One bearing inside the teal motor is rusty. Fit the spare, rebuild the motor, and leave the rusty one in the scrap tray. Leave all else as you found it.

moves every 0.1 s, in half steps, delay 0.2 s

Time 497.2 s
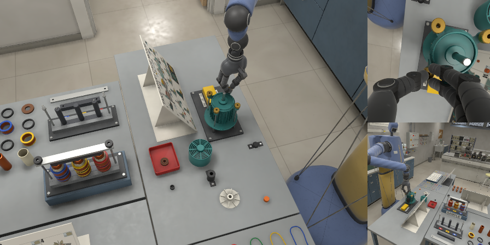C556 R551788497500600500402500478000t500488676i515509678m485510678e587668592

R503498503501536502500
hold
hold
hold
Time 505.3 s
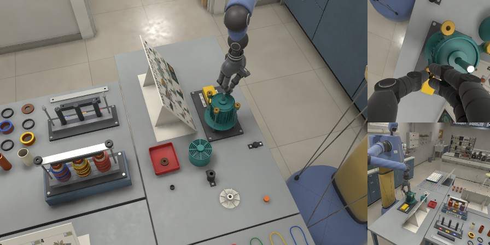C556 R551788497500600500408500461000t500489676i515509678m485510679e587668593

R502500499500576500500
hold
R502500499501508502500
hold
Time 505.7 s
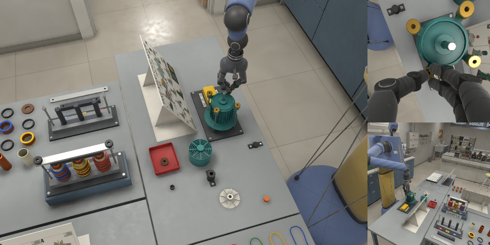C556 R551788497500600500401500511000t500489676i515509678m485510678e588669593

hold
Rt500508496i500495497m500492496
R502498499500496500500t500502498i500500499m500499498
R502498499500486500500t500495500i500506500m500505499
R502496499500470500500t500493501i500507501m500507500e499494498
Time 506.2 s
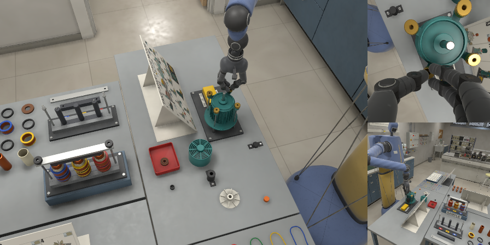C556 R551788497500600500401500511000t500488676i515509677m485510678e588670593

R504494498501446502500t500493501i500507501m500507501
R504494498501420502500t500494501
R504496498500404500500t500498500e500494500
R504496498500400500500
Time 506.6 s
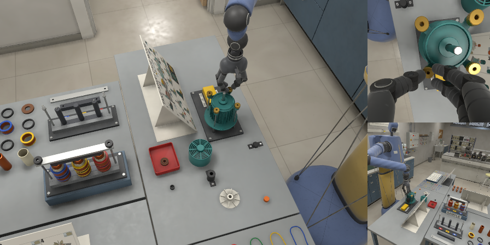C556 R551787498500600500403500474012t500481677i515516678m485516678e588669593

R503496497500400500500t500501500
R504498498500400500500e500494500
R502498499500402500500
R502496499500402500500
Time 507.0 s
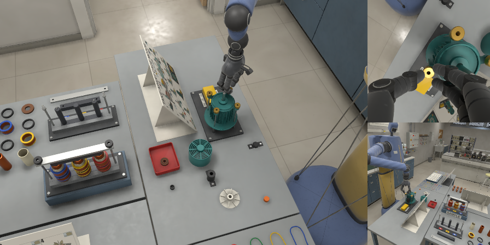C556 R551788498500600500445500417013t500481677i515517678m485517678e587667592

R504496498500400500500
R504498498500400500500e499496498
R502498499500400500500
R501496497500400500500e499494498
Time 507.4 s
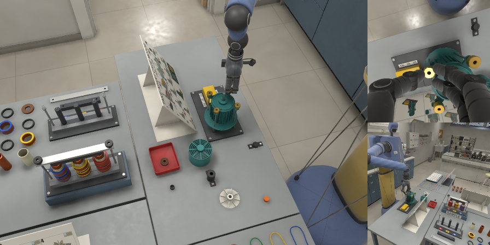C556 R551787498500600500513500401013t500481677i515517678m485517678e587666592

R503498497500400500500
R503496497500402500500e499494503
R504496498500400500500
R502496499500400500500e502490504
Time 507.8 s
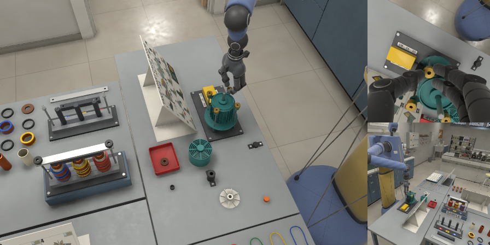C556 R551788497500600500576500434013t500481677i515517678m485517678e586665592

R502498499500402500500
R501496497498400501500
R504498498500400500500e502498504
R504498498500402500500
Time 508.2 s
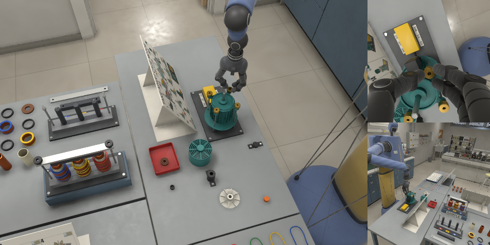C556 R551787498500600500600500501013t500481677i515517678m485517678e586663592

R503498497500400500500e501492502
R504498498500400500500
R502494499500400500500e504494505
R502494499500402500500
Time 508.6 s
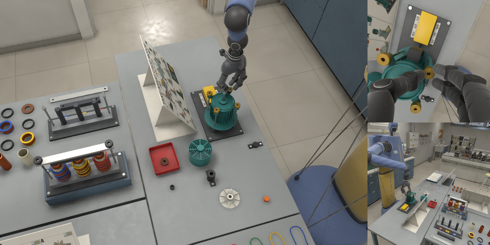C556 R551788498500600500574500567013t500481677i515517678m485517678e586662591

R504498498500400500500e501492502
R504498498500402500500
R501500497500402500500
R503502497500400500500e500498500
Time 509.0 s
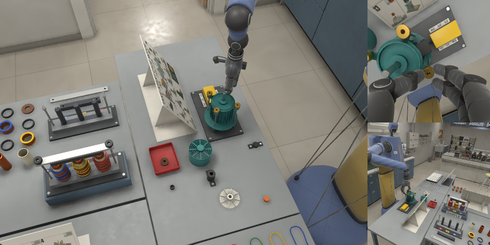C556 R551787498500600500512500599013t500481677i515517678m485517678e585660590

R501498497498402501500
R502498499498434501500
R504498500500472500500
hold
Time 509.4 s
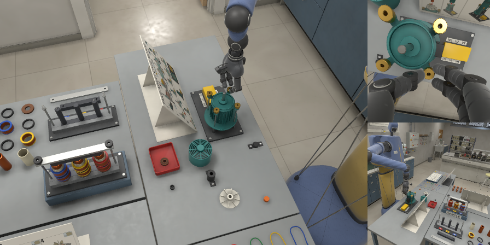C556 R551788497500600500450500587013t500481677i515517678m485517678e585659590

hold
Rt500503500i500497500m500497500
Rt500505500i500495500m500495500
R502498499500502500500t500505500i500495500m500495500
R503498501500508500500t500499500i500495500m500495500
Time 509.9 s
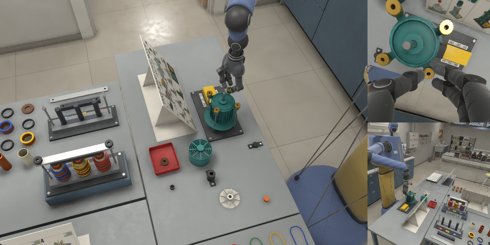C556 R551788497500600500448500585011t500483677i515516678m485516678e585659590

R503498501500520500500t500498500i500495500m500495500
R504498498500536500500i500495500m500495500e503500503
R503498497500564500500t500505499i500499499m500499499
R503496497502586499500t500510497i500496498m500496498
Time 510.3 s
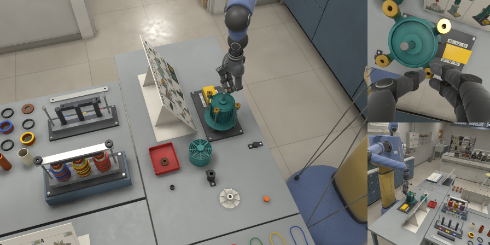C556 R551788498500600500457500590004t500483677i515510678m485510678e585659591

R504496498502598499500t500508498i500498498m500498498e501506502
R504498498501598502500t500506498m500497498
R503498497501600502500i500497498m500496498
R502500499500600500500t500505498
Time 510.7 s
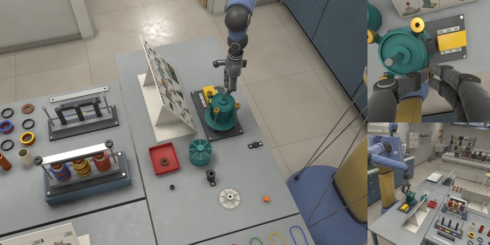C556 R551788498500600500517500599000t500488676i515508677m485509678e585660591

R502500499500600500500t500506497i500496498m500495498
R502500499500602500500i500495498m500494497
R502500499502600499500t500507497i500494498m500493497
R502498499502598499500
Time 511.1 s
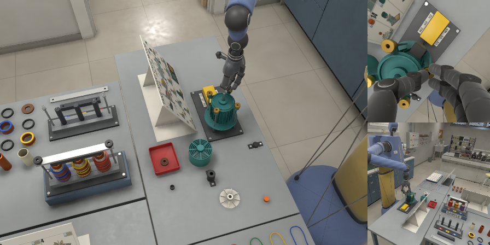C556 R551788498500600500578500562000t500489676i515509677m485510678e586664592

R501498497501600502500t500509496i500493497m500492497
R502498499501600502500
R502498499500600500500e498490501
R502498499500598500500
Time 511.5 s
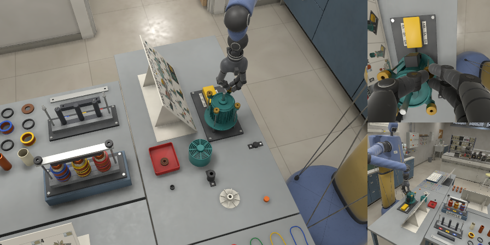C556 R551788498500600500600500495000t500489675i515509677m485510678e587666592

R502498499502598499500
R502498499503600501500e501508502
R502498499501602502500
R502498499501600502500e504504505
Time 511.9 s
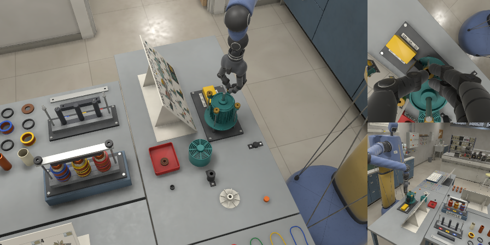C556 R551788497501600500572500431000t500489675i515509677m485511678e586665592

R499498498500600500500
R498498496500602500500
R498496496500600500500e503506503
R497496497501598502500
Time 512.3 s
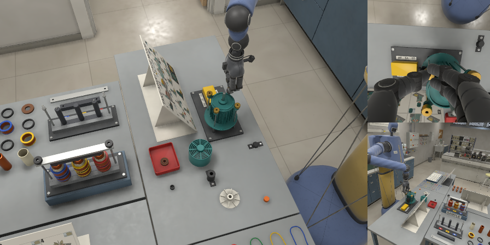C556 R552788498500600500508500400000t500491674i515505676m485513679e587667592

R497496497501600502500
R501498497500602500500t500508496m500489495
R505498496500600500500e504504505
R505496496500600500500
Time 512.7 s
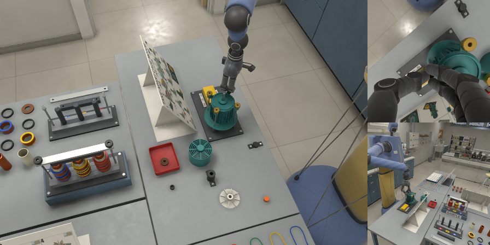C556 R551788498500600500440500420000t500490675i515503675m485507677e587668593

R502496495501600502500
R502498495501600502500
R500496494499588503500m500498499e506504504
R500498496498552501500
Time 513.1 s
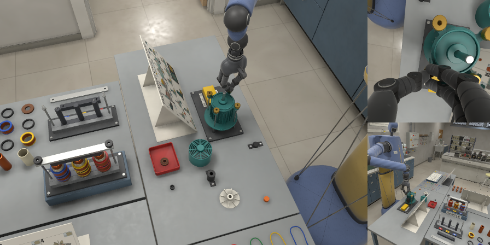C556 R551788498500600501402500479000t500490674i515503675m485504675e587669593

hold
hold
R498498496501500502500
hold
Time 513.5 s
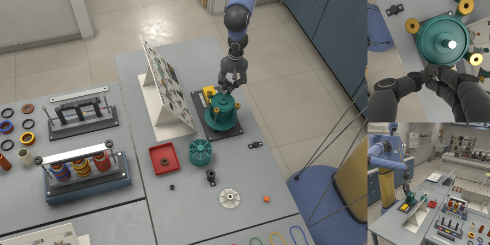C556 R552788498501600500401501511000t500490674i515503675m485504675e588669593

hold
R501498497t500507497
R501498497498496501500t500503499i500503501m500503501
R501498497498488501500t500495501i500510502m500509502
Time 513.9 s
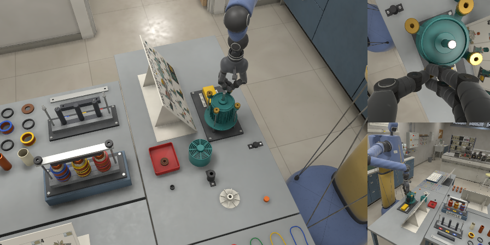C556 R552788498500600500401500512000t500490674i515503675m485504675e587669593

R501498497501476502500t500491502i500513503m500513503
R501492497501446502500i500512503m500513503
R501486497500414500500i500512504m500513504e505492507
R502482499500400500500m500506502e504486505
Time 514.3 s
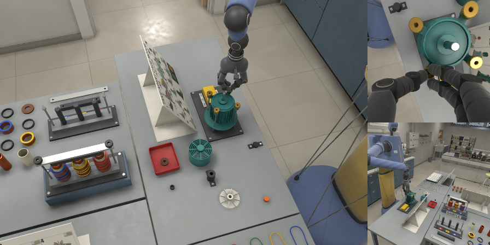C556 R551788498500600500400500492006t500484676i515512676m485513677e588669593

R504478498500398500500i500502500m500501500e504486505
R506480498500398500500m500498499e504486505
R507488495500398500500i500498499
R509492494500398500500i500499500
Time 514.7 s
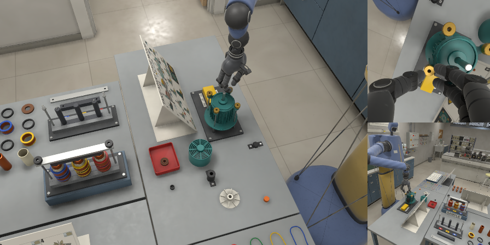C556 R552784498500600500431500428014t500482676i515518678m485518678e588666593

R514496492500398500500m500499500
R518496491500396500500e500494500
R523496486500394500500e496492495
R527496481500392500500e493494492
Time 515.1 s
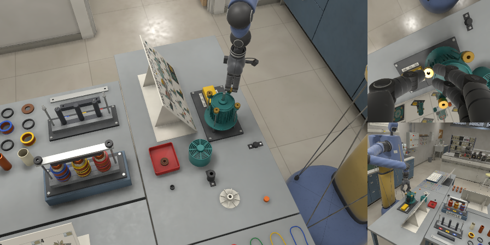C556 R554784497500600500498500400013t500482676i515517678m485517678e588665593

R527496476500390500500e490498491
R525496471500388500500e485498484
R523498467500390500500e481498480
R517498463500390500500e477498475
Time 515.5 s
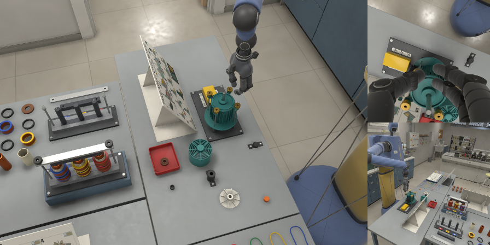C556 R559783492500600500570500429013t500482676i515517678m485517678e585664590

R512496461500392500500e474498474
R507496458500390500500e473498472
R501498461500392500500e475498471
R496498465500396500500
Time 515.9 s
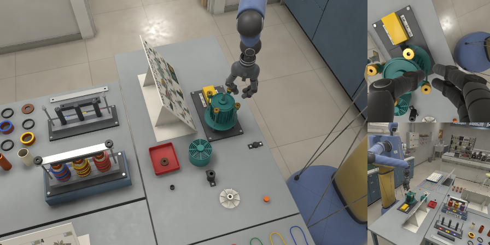C556 R561783484500600500600500501013t500482676i515517678m485517678e579663584

R493496468499396498500
R493496473499400498500e484492483
R494498479500400500500e487492484
R493498483498400501500
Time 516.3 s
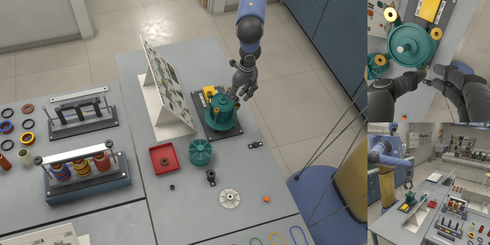C556 R559784478501600500573499569013t500482676i515517678m485517678e574662577

R495500489498402501500e498498494
R497500493498404501500e498492494
R500502496500404500500e498494496
R503504497500402500500
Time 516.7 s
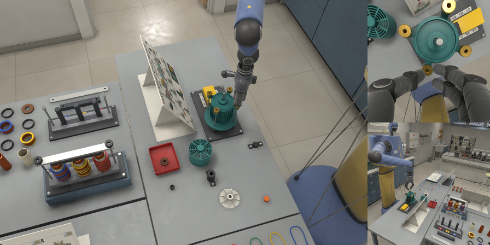C556 R558784475500600500509500600013t500482676i515517678m485517678e572660574

R503508497500404500500
R501506497500404500500e498496501
R504510498500404500500
R504506498500416500500
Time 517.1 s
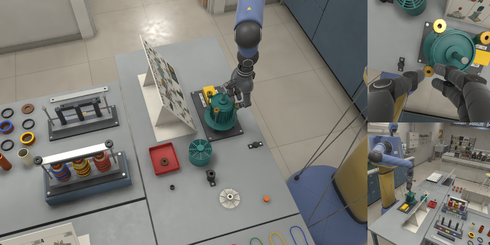C556 R557786475500600500443500582013t500482676i515517678m485517678e571660573

R504504500500454500500
R502496499498484501500
hold
hold
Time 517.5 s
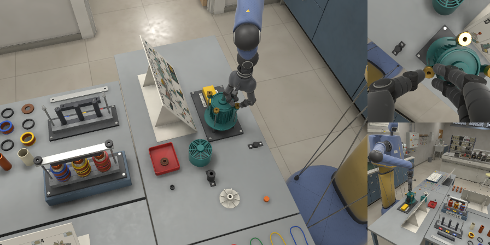C556 R558787475500600500416500554013t500482676i515517678m485517678e571659573

R501496497t500505500i500495500m500496500
R500496496500502500500
R501498497500504500500t500505500i500495500m500496500
R502498499500508500500t500505500i500495500m500495500
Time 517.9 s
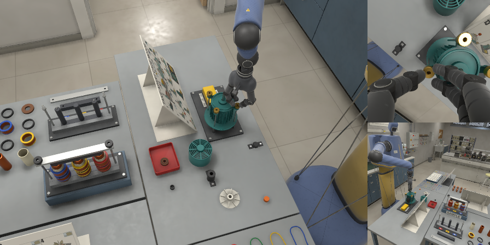C556 R557787475500600500416500555007t500485677i515514678m485514678e571660573

R502498499500520500500t500505500i500495500
R502498499501536502500t500505500i500495500m500495500
R502500499503564501500t500501500i500499500m500499500
R502500499502588499500t500504498i500497498m500498499
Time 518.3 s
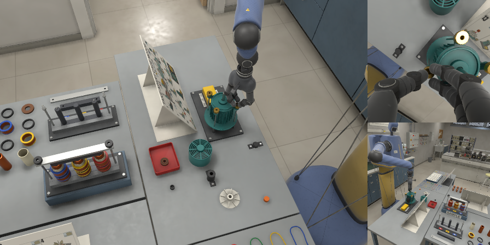C556 R557787475500600500425500566000t500489677i515510679m485510678e571660574

R502502499500600500500t500508496i500494497m500495497
R502500499501600502500t500510495i500492496m500493496
R502500499503602501500
R502500499502604499500m500493497e498496501
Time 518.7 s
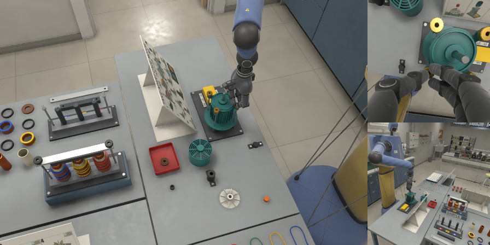C556 R557787475500600500481500598000t500489677i515509678m485510678e572663575

R502500499500602500500
R502500499501604502500e502500506
R502500499503602501500
R502500499503602501500
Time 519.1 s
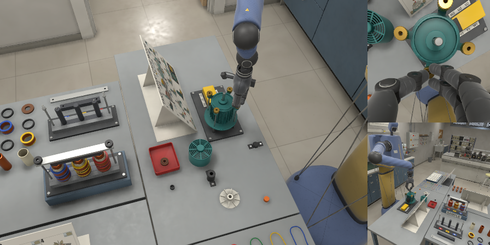C556 R557787475500600499553500585000t500489676i515509678m485510678e572663575

R502500499500602500500
R503500501500602500500
R503500501502602499500
R502500499503602501500e499504498
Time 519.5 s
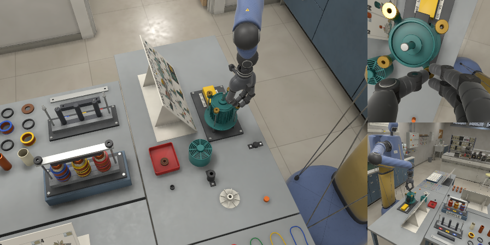C556 R557787475500600499596500528000t500489676i515510678m485510678e572666576

R502500499503602501500
R502500499501600502500e503506503
R503500501500602500500
R503500501500602500500e506506509
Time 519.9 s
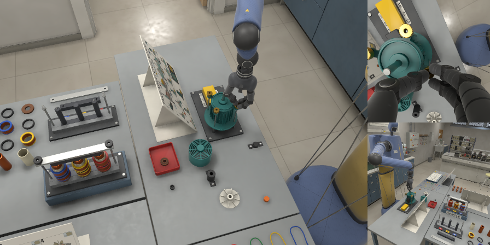C556 R557787475500600500590500457000t500490676i515510678m485510678e572667575

R503500501502602499500
R502500499502602499500
R502500499502604499500
R502500499501602502500e506508504
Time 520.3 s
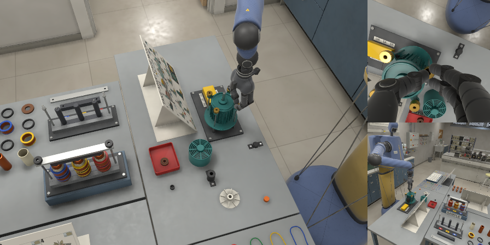C556 R557787475500600500539500408000t500490676i515510678m485510678e573669576

R503500501501602502500
R502500499501600502500
R502500499502602499500e502508506
R502500499500602500500
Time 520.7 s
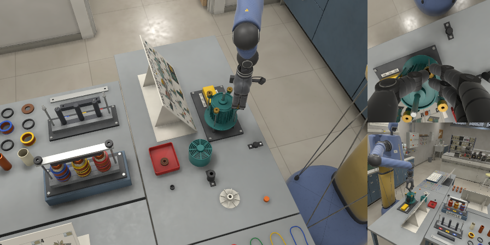C556 R557787475500600500467500406000t500490676i515510678m485510678e573670576

R502500499500602500500
R503500501500602500500e506508504
R503500501502600499500
R502500499503590501500
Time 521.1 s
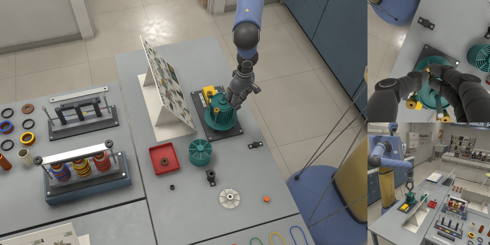C556 R557787475500600500412500453000t500490676i515510678m485510678e574672577

R502500499501558502500
hold
R503500501
hold
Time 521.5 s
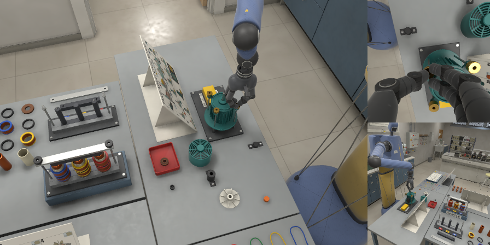C556 R557787475500600500400500494000t500489676i515510678m485510678e574673577

Rt500509496i500493497
R502498499500498500500t500505497i500496498m500497498e500488500
R502498499500492500500t500497499i500503499m500503499e497474497
R502496499500478500500t500493500i500507500m500506500e493460492
R504496500501460502500t500492501i500508501m500507501e494454490
